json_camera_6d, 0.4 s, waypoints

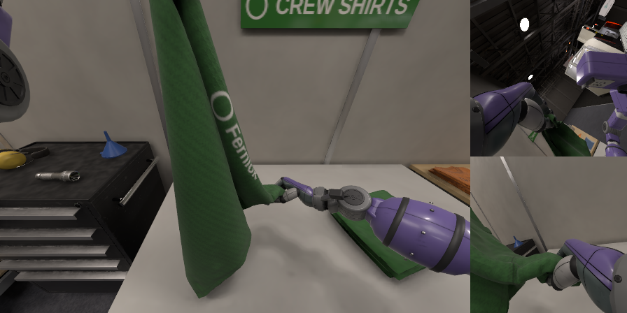R 96 134 490, -86 48 17, -21 -64 74, 0, tips 14 46 122, 22 51 126, 4 43 124, -13 47 122. L -93 -290 114, 77 55 32, -57 38 73, 0, tips 13 -43 124, 23 -49 125, 7 -53 127, -13 -47 121. Base. Head 0 32. Camera 1391, 0 -85 -53
{"right": {"position": [0.096, 0.134, 0.490], "rotation": [-0.461, -0.605, -0.649, -0.210, -0.637, 0.742], "gripper": 0.000, "thumb": [0.014, 0.046, 0.122], "index": [0.022, 0.051, 0.126], "middle": [0.004, 0.043, 0.124], "ring": [-0.013, 0.047, 0.122]}, "left": {"position": [-0.093, -0.290, 0.114], "rotation": [-0.280, 0.746, -0.604, -0.567, 0.379, 0.731], "gripper": 0.000, "thumb": [0.013, -0.043, 0.124], "index": [0.023, -0.049, 0.125], "middle": [0.007, -0.053, 0.127], "ring": [-0.013, -0.047, 0.121]}, "base": [0.000, 0.000, 0.000], "head": [-0.001, 0.558]}

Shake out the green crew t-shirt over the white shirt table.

{"right": {"position": [0.160, 0.080, 0.472], "rotation": [-0.578, -0.489, -0.654, -0.171, -0.711, 0.682], "gripper": 0.001, "thumb": [0.019, 0.073, 0.107], "index": [0.019, 0.027, 0.115], "middle": [0.005, 0.036, 0.120], "ring": [-0.013, 0.048, 0.122]}, "left": {"position": [-0.120, -0.291, 0.128], "rotation": [-0.180, 0.749, -0.638, -0.619, 0.419, 0.665], "gripper": 0.000, "thumb": [0.019, -0.077, 0.106], "index": [0.018, -0.028, 0.115], "middle": [0.004, -0.040, 0.119], "ring": [-0.013, -0.047, 0.121]}, "base": [0.000, 0.000, 0.000], "head": [-0.001, 0.559]}
